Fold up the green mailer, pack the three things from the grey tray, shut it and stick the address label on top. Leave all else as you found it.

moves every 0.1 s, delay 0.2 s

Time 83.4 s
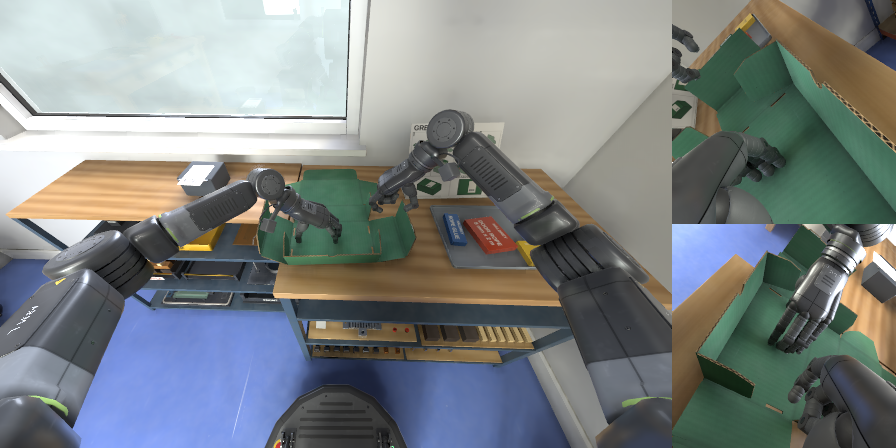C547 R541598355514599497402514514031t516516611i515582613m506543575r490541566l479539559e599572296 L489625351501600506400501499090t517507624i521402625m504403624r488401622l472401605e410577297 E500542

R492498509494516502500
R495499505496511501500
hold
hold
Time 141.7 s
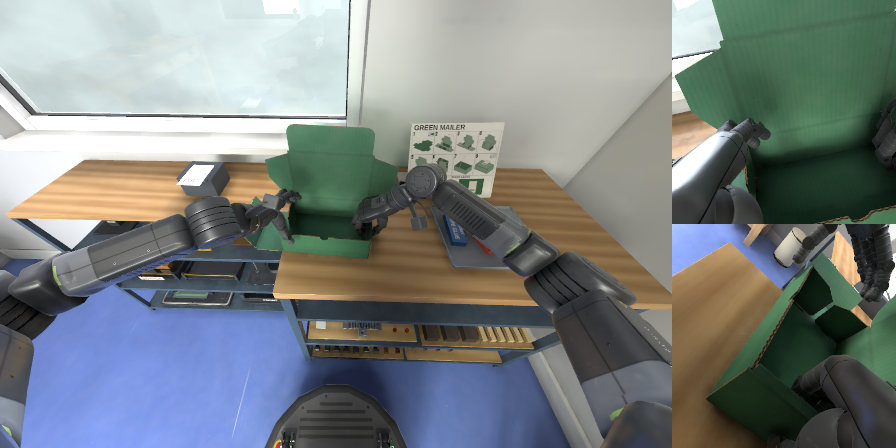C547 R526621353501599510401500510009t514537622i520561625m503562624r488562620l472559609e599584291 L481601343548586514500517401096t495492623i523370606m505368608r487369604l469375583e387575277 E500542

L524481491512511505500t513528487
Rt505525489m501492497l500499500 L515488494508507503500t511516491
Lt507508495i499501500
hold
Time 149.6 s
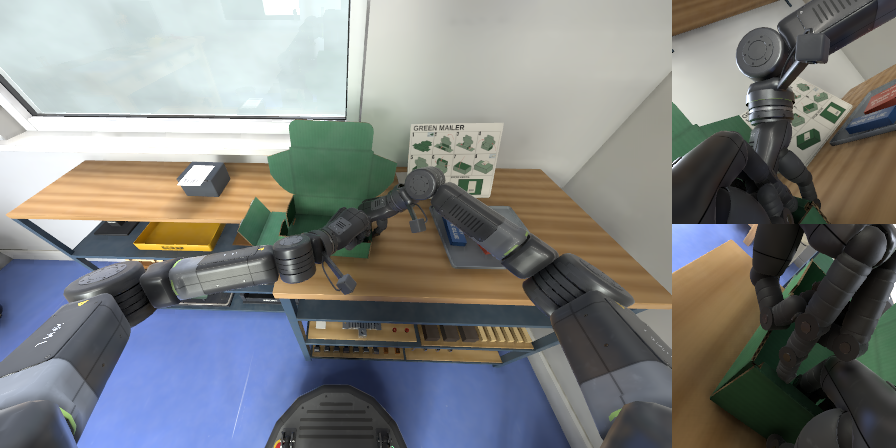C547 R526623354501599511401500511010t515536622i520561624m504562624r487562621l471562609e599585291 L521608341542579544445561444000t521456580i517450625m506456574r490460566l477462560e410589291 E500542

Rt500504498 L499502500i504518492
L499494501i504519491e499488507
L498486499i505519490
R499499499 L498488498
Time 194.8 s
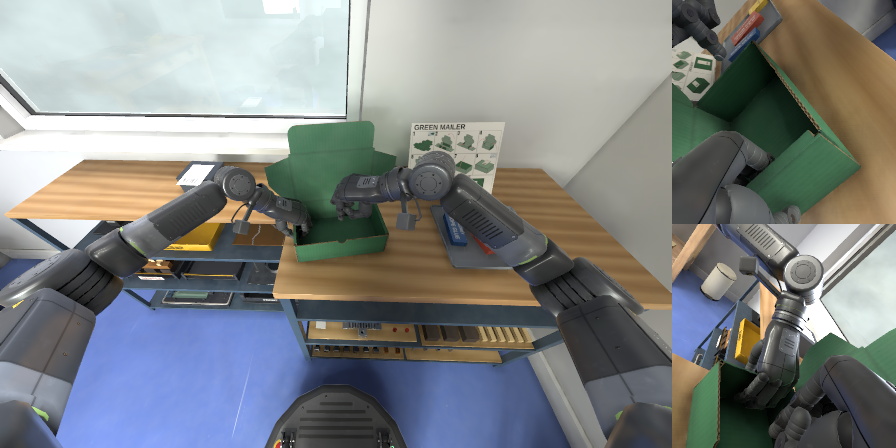C547 R504595342470593521412464532000t521544580i517547624m506544574r490540566l477539560e601587288 L474621351499599510401500489003t516460622i520442625m504442625r488441621l472443609e400579288 E500542

R481504488503515512500
R478505489503515512500
R472508489503516512500
R466513491503513510500
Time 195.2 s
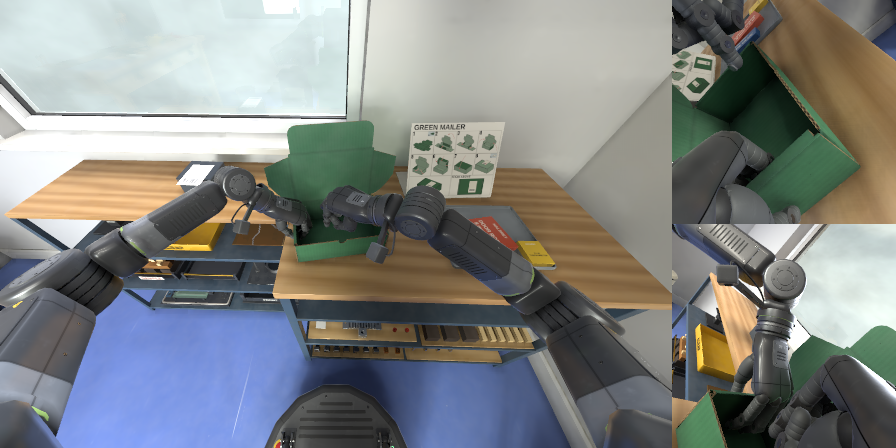C547 R495597338460586532429449548000t521544580i517547624m506544574r490540566l477539560e597599282 L474621351499599510401500489003t516460622i520442625m504442625r488441621l472443609e400579288 E500542

R460520497502508506500
R464523502 Lt501476489m500511495l501501500
R480518501501501500500
R496512500
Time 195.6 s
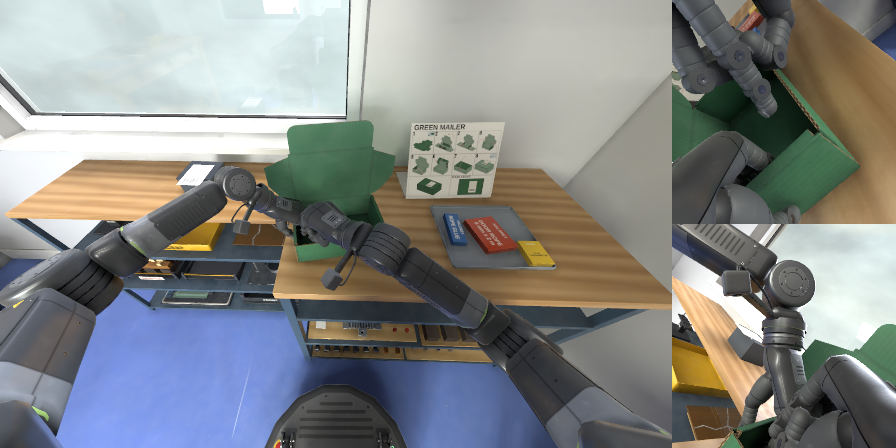C547 R481604337457581539441442555000t521544580i517547624m506544574r490540566l477539560e581613277 L474621351499599510401500489003t516460622i520442625m504442625r488441621l472443609e400579288 E500542

R502509499 L501501499
R502509499
R501509500 Lt502475488m501510494r500502499
hold
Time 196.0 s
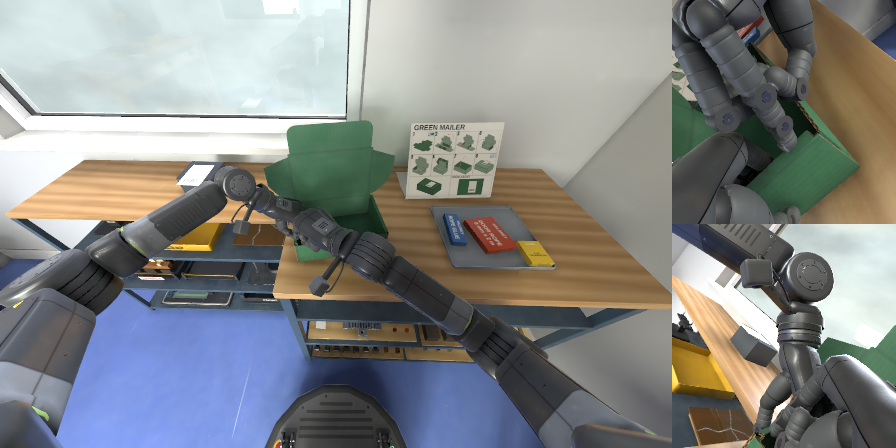C547 R479607338456580541441440555000t521544580i517549625m506544574r490540566l477539560e580615276 L474621351499599511401500488003t515460622i520442625m503442625r488442621l472443609e400579289 E500542

hold
R501511501 L500502500
R501514501 L500503499
R501515502 L501504499
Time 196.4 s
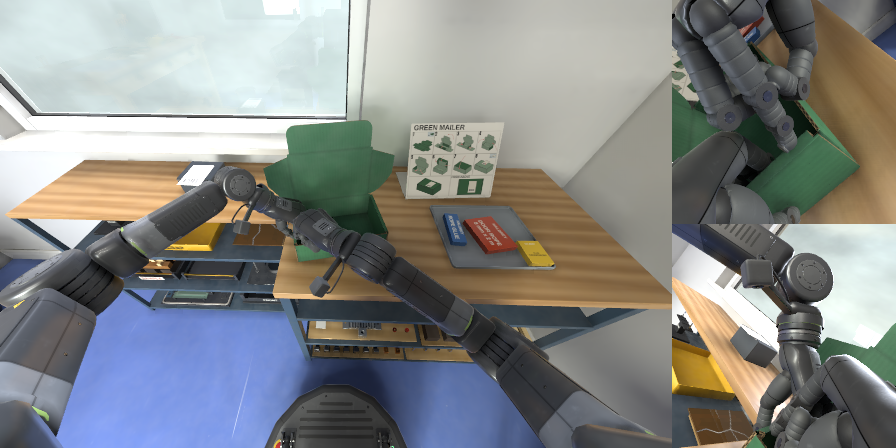C547 R479607338456580541442440554000t521545580i517549625m506544574r490540566l477539560e580615275 L474621351499599511401500488003t515460622i520442625m504442624r488442620l472443609e400579289 E500542

R501517502 L501505500m501511494r500501500l499500500
hold
R501516503
Ll501502499
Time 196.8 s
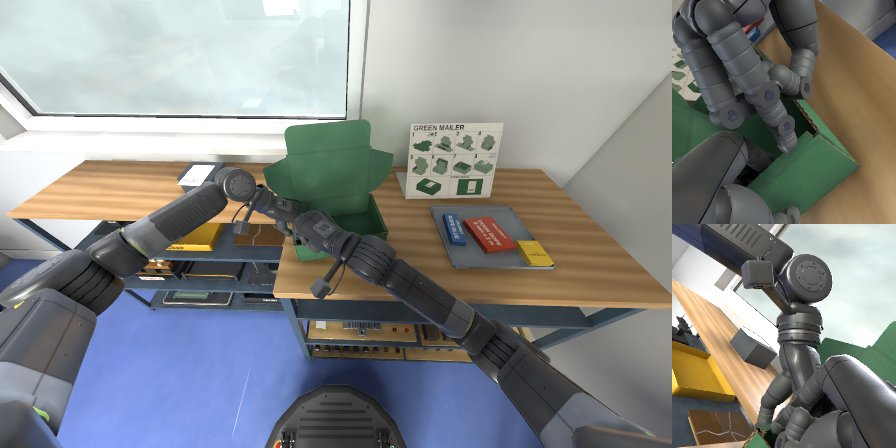C547 R479607338455579542442439554000t521545580i517552626m506544574r490540566l477539560e581616275 L474622352499599511401500488003t515460622i520442625m504442624r487442621l471443609e400580289 E500542

Ri501495498
Ri501494498
Lt501487495i500509497m500505497l500501500
Ri501494498 Lt499500500i500501500m500501500r500500501l500499500
Ri501494498 Lt500501500i500499500m500499500r500499500
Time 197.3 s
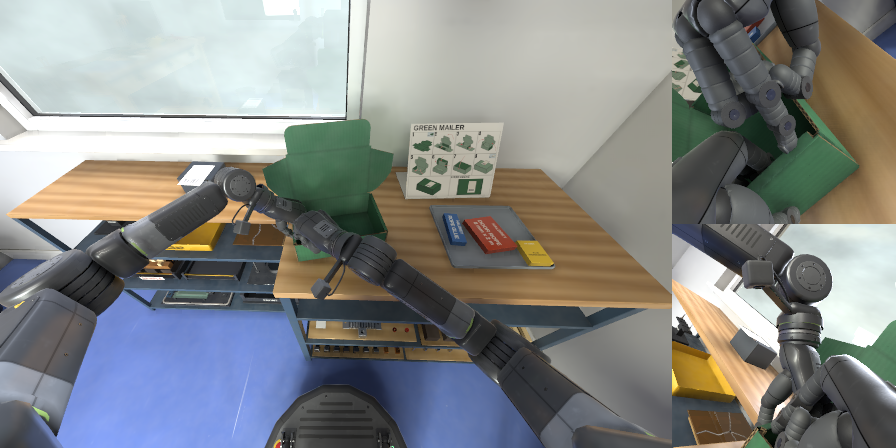C547 R479607338455579542442439553000t521545580i517551625m506544574r490540566l477539560e581616275 L474622352499599511401500488003t515460622i520442625m504442624r487442621l472444609e400580289 E500542

Ri501493498 Lt500501500i500498500m500498500r500498500l500498500
L500502500t500501500i500498500m500498500r500497499l500497500
Lt500502500i500497500m500497500r500496500l500496500
Ri501492497 Lt501503500i500497500
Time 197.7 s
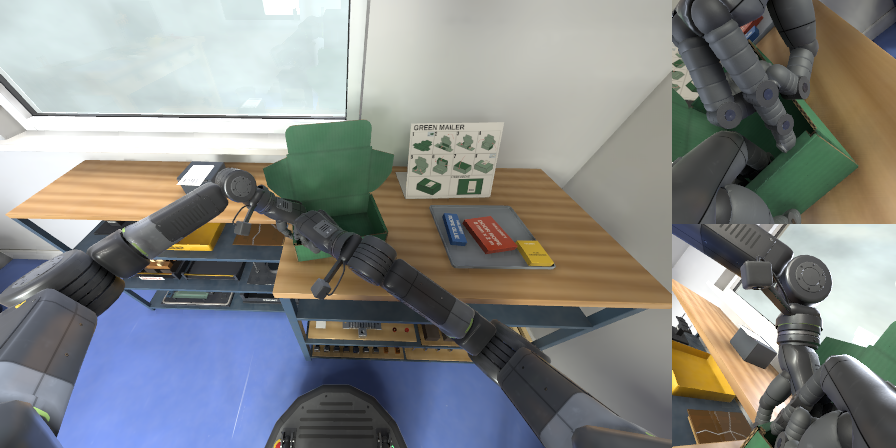C547 R479607338455579542442439554000t521545580i517550625m506544574r490540566l477539560e581615275 L474623351499599511401500488008t515463623i520440625m504440624r487441621l472442609e400580289 E500542

Ri502491497
Ri502490496 Lt500503500i500499500m500499500r500499500l500495500
Lt500504501i501500500m500498501r500498501l500494500
Ri502489495 Li501499500
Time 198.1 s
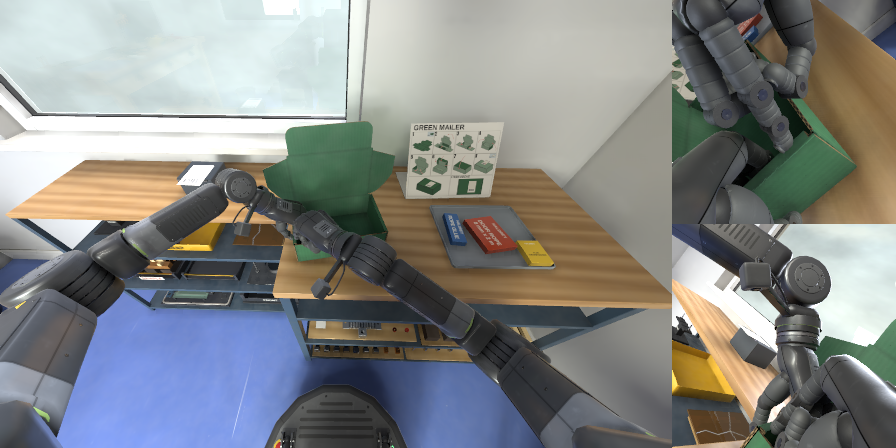C547 R479607338455579542442439554000t521545580i517551626m506544574r490540566l477539560e581615275 L474623351499599511401500488014t515466623i520437625m504438624r487437621l472439609e400580289 E500542

Ri501490496 Lt500503501
Ri501489495
Ri501488495 Ll501500500
Ri502487495
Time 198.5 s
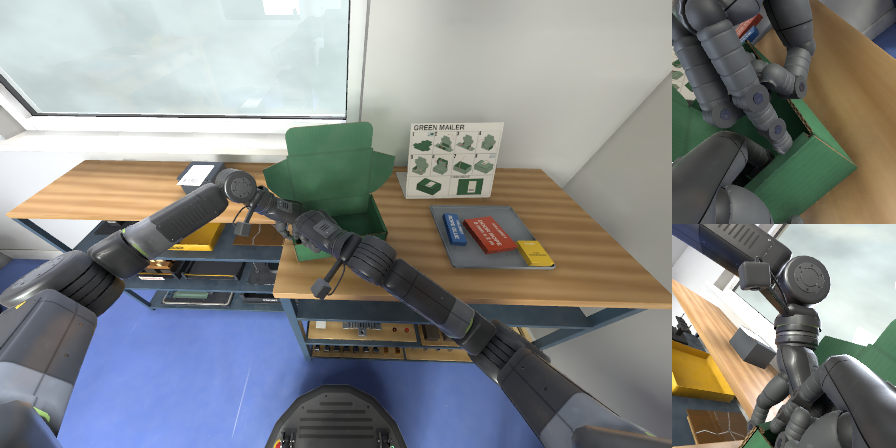C547 R479607338455579542442439554000t521545580i517552625m506544574r490540566l477539560e581615275 L474623351499599511401500488019t515470624i521436625m504436625r487436622l472433609e400580289 E500542

hold
Ri502486495
L500500501
L500501502
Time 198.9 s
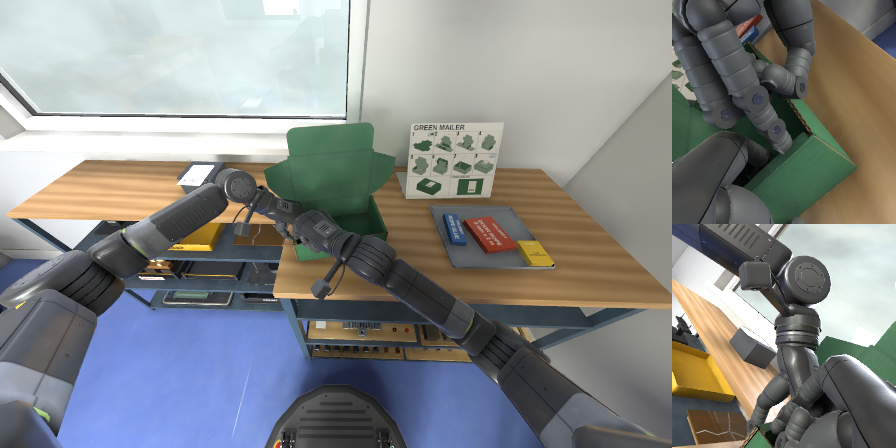C547 R479607338455579542442439554000t521545580i517551625m506544574r490540566l477539560e581615275 L474623351499599511401500488019t515470624i521436625m504436625r487436622l473433609e400580289 E500542

Ri503485494
Ri503484494
hold
hold
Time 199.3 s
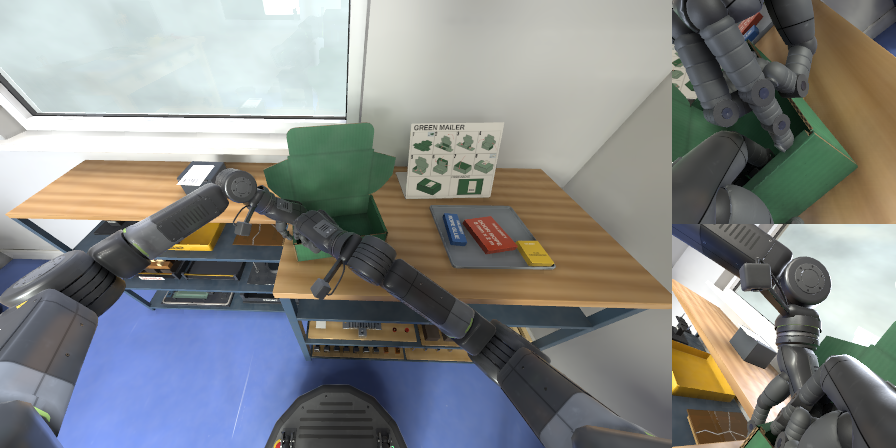C547 R479607338455579542442439554000t521545580i517550625m506544574r490540566l477539560e581615275 L474623351499599511401500488019t515470624i521436625m504436625r487436622l473433609e400580289 E500542

Ri502487495
R501515500i502487495
R501516500
R500513500
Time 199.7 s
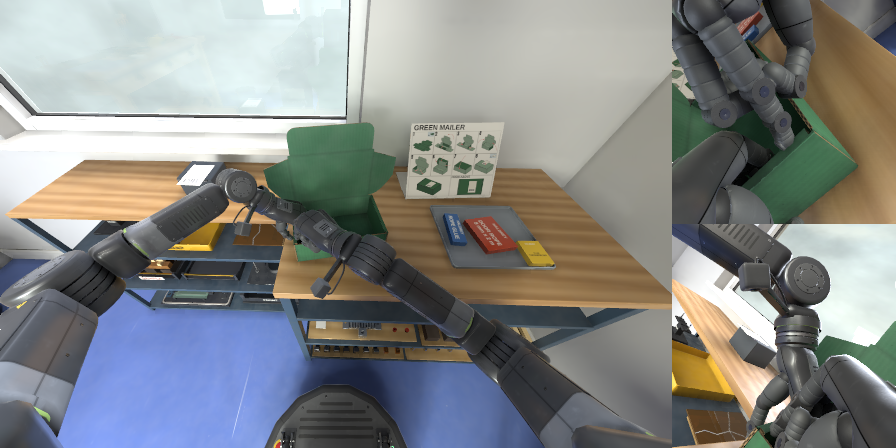C547 R479607338455579542442439554000t521544580i517548625m506544574r490540566l477539560e581615275 L474623351499599511401500488019t515470624i521436625m504436625r487436622l473433609e400580289 E500542

R500506500
R499497499i501485494
R500488499
R501485498i501488494
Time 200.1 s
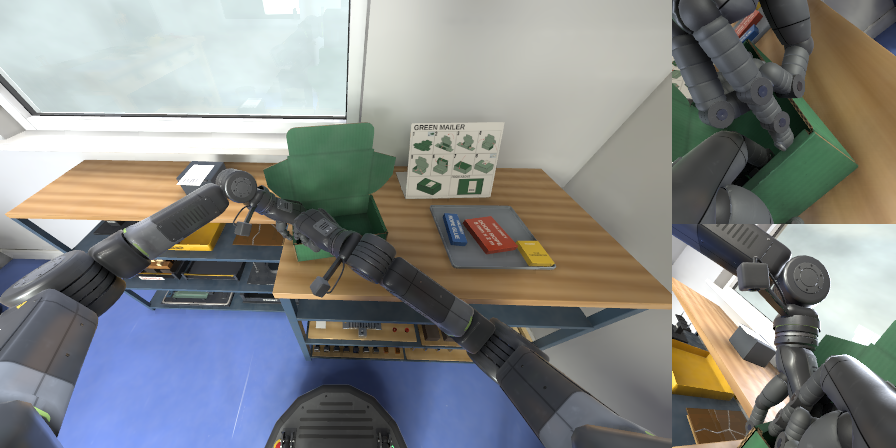C547 R479607338456580541441440555000t521544580i519546624m506544574r490540566l477539560e580615275 L474623351499599510401500488019t515470624i521436625m504436625r487436622l473433609e400580288 E500542

Ri499499499
Ri499504502
Ri499505502
Ri499505502
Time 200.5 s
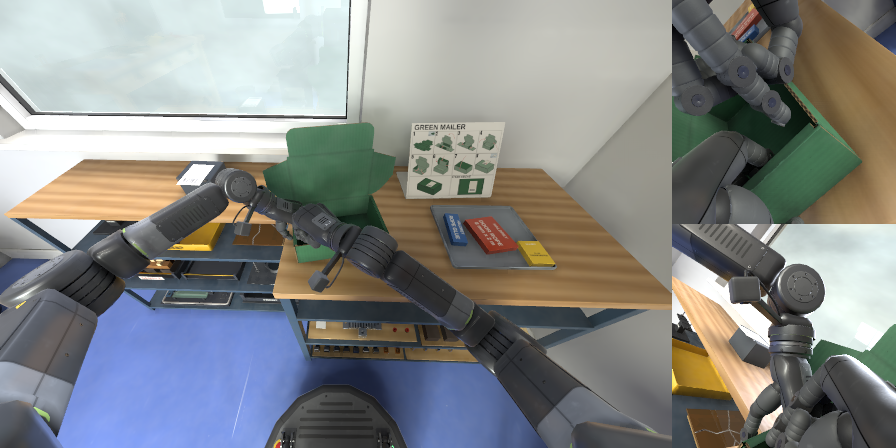C547 R479603337457581540441441555000t521544580i519540621m506544574r490540566l477539560e580613277 L474623351499599511401500488019t515470624i521436625m504436625r487436622l473433609e400580288 E500542

Ri499503501
Ri499505502
hold
R502499499i500501501
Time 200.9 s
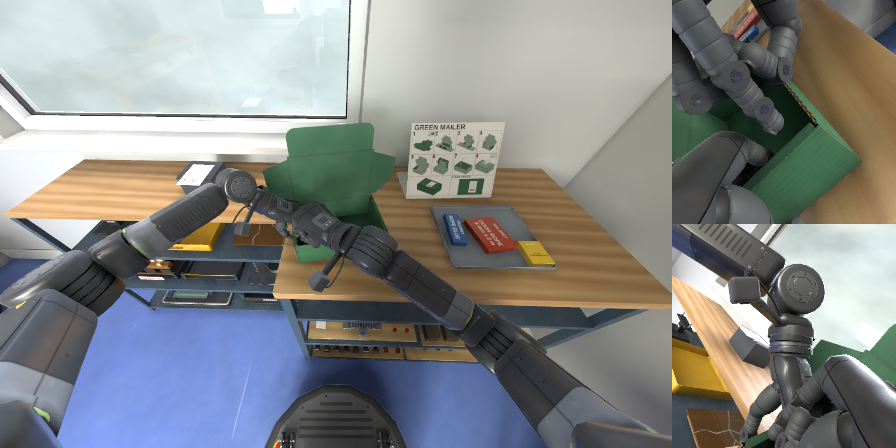C547 R480603337457581540441441555000t521545580i517546624m506544574r490540566l477539560e580613277 L474623351499599510401500488019t515470624i521436625m504436625r487436622l473433609e400580288 E500542

Ri500501500
hold
hold
R515489500497498497500 L501483498500498500500t500507500i500494500m500493500r500493500l500494500
R529481501494497493500 L501466497500497500500t500512500i500488500m500488500r500490500l500488500
